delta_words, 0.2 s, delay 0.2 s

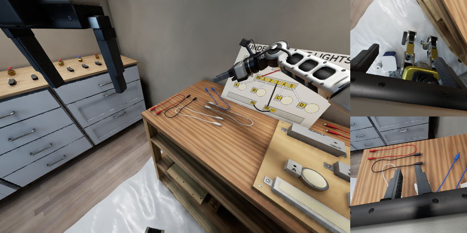R 197 220 520, -65 58 48, 60 0 80, 26. L -149 85 186, 0 100 0, 99 0 -15, 110. Base. Head 8 41. Camera 399, 0 66 75, 100 0 0

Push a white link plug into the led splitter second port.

R right 17 down 78 near 10 L right 0 B500500500
